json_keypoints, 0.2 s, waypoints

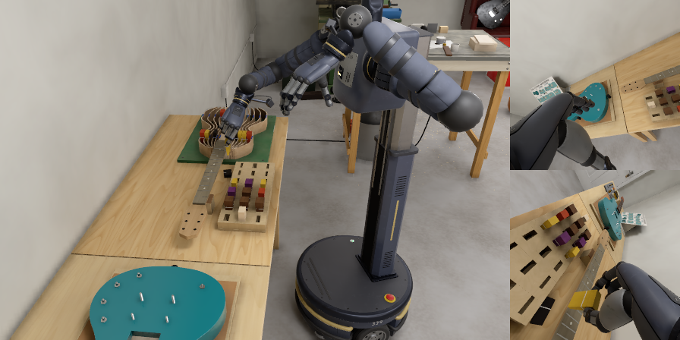R 533 -86 153, 40 -14 -91, 34 94 0, 15, tips 15 27 124, 16 68 125, 6 45 63, -10 42 56, -22 41 51. L 399 381 463, 0 0 -100, -100 0 0, 96, tips 15 12 123, 21 -106 124, 4 -106 125, -13 -107 122, -28 -104 102. Base. Camera 739 1315 877, -18 -84 -52, -97 23 -3
{"right": {"points": [486.0, -68.6, 261.9, 527.4, -101.9, 152.9, 539.4, -69.2, 153.0], "thumb": [15.1, 26.7, 124.1], "index": [15.8, 68.3, 124.9], "middle": [6.3, 44.7, 63.2], "ring": [-10.3, 42.0, 56.2], "little": [-21.6, 41.1, 51.3]}, "left": {"points": [399.2, 381.5, 583.2, 341.0, 381.6, 463.4, 457.0, 381.3, 463.1], "thumb": [15.0, 12.0, 123.1], "index": [21.1, -105.7, 124.2], "middle": [4.0, -106.2, 125.3], "ring": [-12.5, -106.9, 121.5], "little": [-28.1, -104.4, 102.2]}, "base": [0.0, 0.0, 0.000]}

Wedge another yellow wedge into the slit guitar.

{"right": {"points": [493.2, -119.1, 262.7, 537.0, -145.6, 153.7, 543.9, -126.8, 153.7], "thumb": [16.4, 41.4, 120.3], "index": [17.5, 53.6, 121.0], "middle": [6.3, 44.8, 63.2], "ring": [-10.1, 41.9, 56.5], "little": [-21.2, 41.1, 51.2]}, "left": {"points": [399.1, 381.9, 583.1, 340.9, 382.0, 463.2, 456.9, 381.7, 463.0]}}
